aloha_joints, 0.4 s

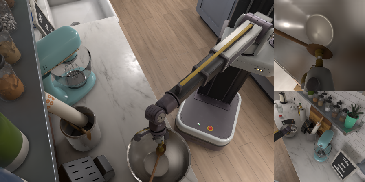R joints 22 90 113 153 26 -80 12, 802 -219 59, 32 34 -88, -52 -72 -46, 0. Torso joints 650. Camera 1151 -175 1012, -51 -24 -83, -41 91 0
[0.391, 1.565, 0.113, 0.153, 0.458, -1.395, 0.206, 0.00, 0.650]

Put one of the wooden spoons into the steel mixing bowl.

[0.391, 1.565, 0.112, 0.153, 0.458, -1.395, 0.206, 1.00, 0.650]
